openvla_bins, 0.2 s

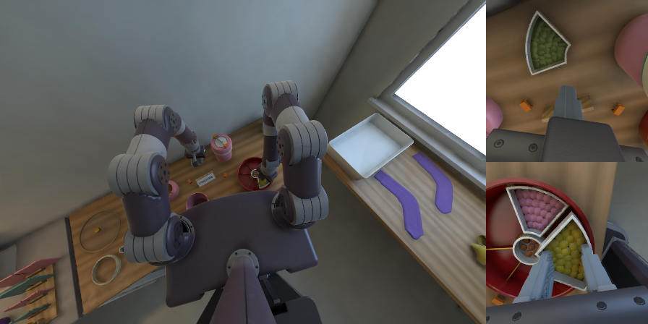R 117 90 877, 0 44 90, 70 64 -31, 40. L -242 -8 916, 1 44 90, 100 -5 2, 0. Base. Camera 910, 0 -44 -90

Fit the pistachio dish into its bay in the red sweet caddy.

128 128 128 128 128 127 121 105 109 137 128 130 133 0 128 128 128
